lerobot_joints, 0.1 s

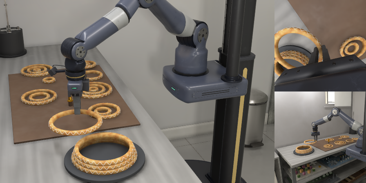R joints -25 61 50 -1 69 40, 613 255 93, 0 -1 -100, -26 -96 1, 15. Torso joints 526. Base. Camera 808 1578 725, -28 -88 -39, -95 30 0
{"j1.pos": -24.9, "j2.pos": 60.9, "j3.pos": 49.9, "j4.pos": -0.6, "j5.pos": 69.1, "j6.pos": 40.4, "grip.pos": 14, "t1.pos": 526.5, "forward.pos": 0.0, "left.pos": 0.0, "turn_left.pos": 0.0}

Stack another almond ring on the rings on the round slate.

{"j1.pos": -30.7, "j2.pos": 60.4, "j3.pos": 49.3, "j4.pos": -0.2, "j5.pos": 70.2, "j6.pos": 46.0, "grip.pos": 0, "t1.pos": 526.5, "forward.pos": 0.0, "left.pos": -0.3, "turn_left.pos": 0.0}
